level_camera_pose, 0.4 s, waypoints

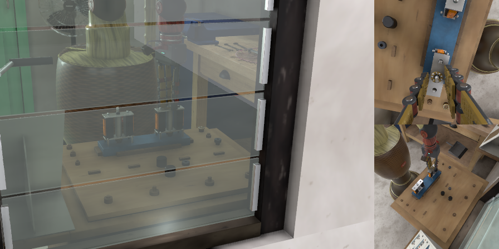R -41 447 1424, 0 100 -1, -62 1 78, 29. Base. Camera 596, 1 34 94, 100 -2 0
R490612606500600499438501578029 B500500500

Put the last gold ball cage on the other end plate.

R491608607500600499438501578031
